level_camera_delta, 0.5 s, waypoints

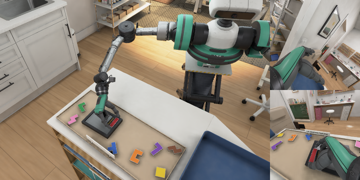R -105 797 570, 57 73 -37, -54 0 -84, 41, tips 15 8 125, 15 84 126, 6 44 67, -10 41 59, -22 40 54. L 512 407 483, -78 27 -57, -55 14 82, 96, tips 15 12 123, 21 -106 124, 4 -106 125, -13 -107 122, -28 -104 102. Base. Camera 836, 0 71 70, 100 0 0

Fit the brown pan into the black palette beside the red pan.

R501490501500500500503t500499500i500503500m500500507r500499505l500500504 L500500500 B500500500
